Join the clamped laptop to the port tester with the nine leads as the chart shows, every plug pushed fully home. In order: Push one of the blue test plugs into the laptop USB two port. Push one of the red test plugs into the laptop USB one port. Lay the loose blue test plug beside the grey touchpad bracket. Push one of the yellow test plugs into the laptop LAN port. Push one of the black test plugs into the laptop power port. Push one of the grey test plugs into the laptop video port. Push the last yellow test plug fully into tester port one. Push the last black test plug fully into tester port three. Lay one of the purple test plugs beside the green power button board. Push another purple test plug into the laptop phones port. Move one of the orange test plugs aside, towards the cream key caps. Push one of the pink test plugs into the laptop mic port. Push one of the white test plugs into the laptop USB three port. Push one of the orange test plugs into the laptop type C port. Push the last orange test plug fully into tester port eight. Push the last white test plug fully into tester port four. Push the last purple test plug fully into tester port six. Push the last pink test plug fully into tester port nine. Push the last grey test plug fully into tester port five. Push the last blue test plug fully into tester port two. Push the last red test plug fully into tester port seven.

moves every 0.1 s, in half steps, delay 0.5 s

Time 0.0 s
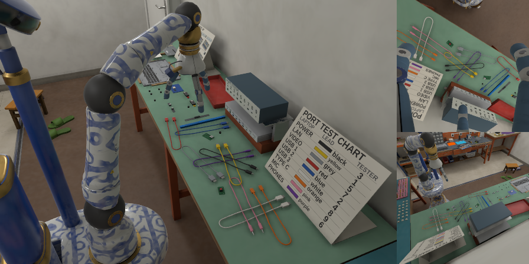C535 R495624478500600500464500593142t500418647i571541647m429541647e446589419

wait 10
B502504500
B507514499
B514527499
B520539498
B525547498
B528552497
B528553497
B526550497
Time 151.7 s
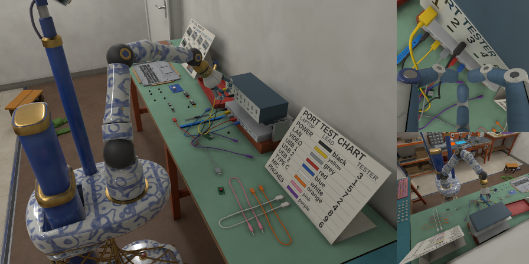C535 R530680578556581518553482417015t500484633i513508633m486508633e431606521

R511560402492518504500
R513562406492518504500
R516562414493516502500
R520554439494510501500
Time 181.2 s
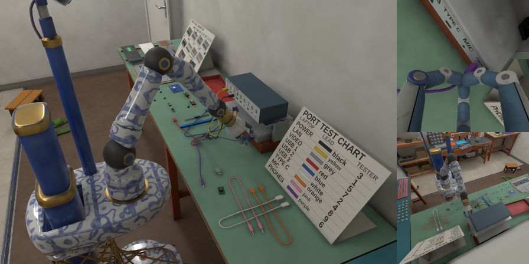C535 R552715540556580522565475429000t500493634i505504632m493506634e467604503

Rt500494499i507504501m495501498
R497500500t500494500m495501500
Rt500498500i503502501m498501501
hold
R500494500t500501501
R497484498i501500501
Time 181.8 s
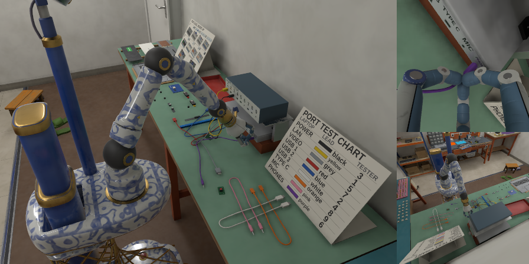C535 R552715540555580522565475429004t500489632i508504631m491506632e467604503

R491470495t500498500i503501500m498501500
R485458493t500498500i502501500
R484454495
R485458493
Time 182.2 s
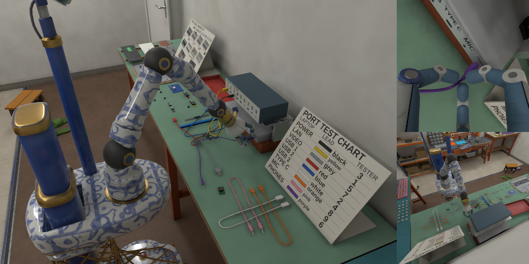C535 R551715540555580522565475429011t500486632i511507632m488507633e467604503

R489470494
hold
R498496499
hold
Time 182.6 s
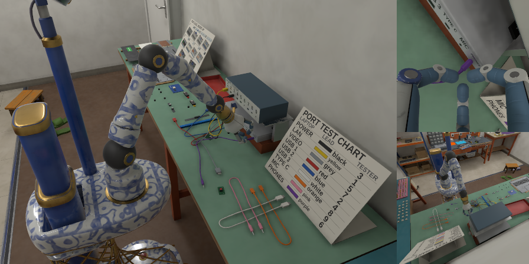C535 R549708539556580522565475429015t500484633i514508632m487508633e463601501

hold
R503480487500498500500
R505456471
R505432451500494500500
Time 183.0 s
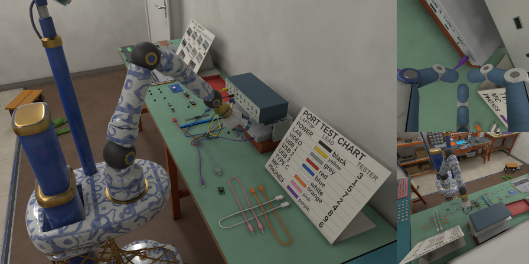C535 R547703538555580522565475429015t500484633i514508632m486508633e458598499

R506418437500492500500
R509414423500486500500
R511420415499482502500
R514432404497476500500
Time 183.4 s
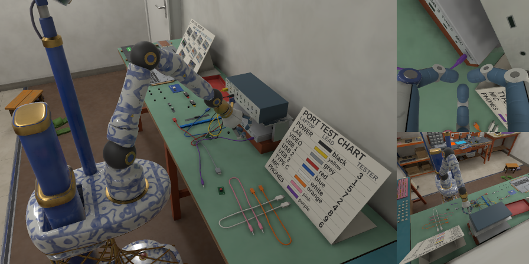C535 R548701536555580523566475429015t500484633i514508632m486508633e457597498

R514446397497470500500
R516466388499462502500
R519486385499456502500
R520508384497450500500
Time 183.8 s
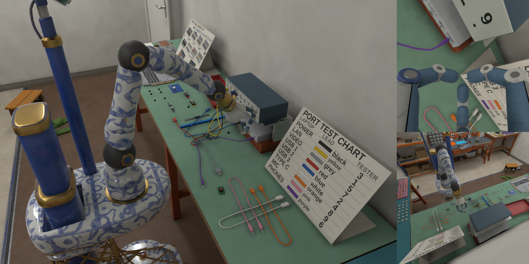C535 R549684523554580527571475434015t500484633i514508632m486508633e452591483

R519524388497446500500
R519540398497444500500
R516552408496442499500
R513564421496442499500
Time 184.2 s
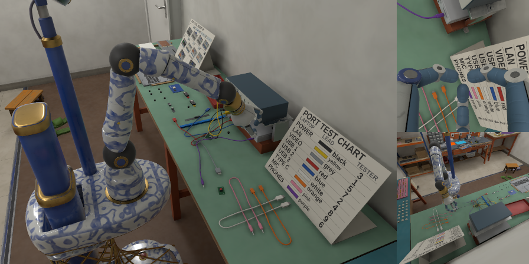C535 R551675501546581537584474453015t500484633i514508632m486508633e449589471

R513572431496442499500
R513580441496442499500
R511582447497444498500
R507584455497446498500
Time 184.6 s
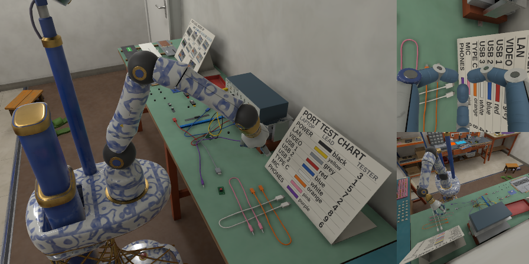C535 R554680479529582550596474489016t500484633i514508632m486508633e462593465

R507584462497450498500
R503574480498462499500
R501558496498478499500
R499532504
